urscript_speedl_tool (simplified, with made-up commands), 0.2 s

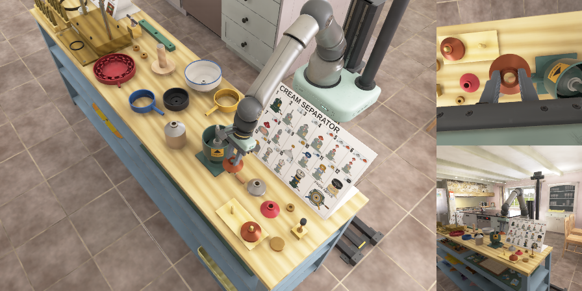R 53 1032 725, -20 97 -16, -62 0 78, 27. Base. Camera 2049, 0 80 60, 100 0 0

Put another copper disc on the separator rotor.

speedl(in_tool([-0.042, 0.211, -0.113, 0.00, -0.02, 0.02]), a=5)
rq_move(255)
set_base([0.000, 0.000, 0.00])
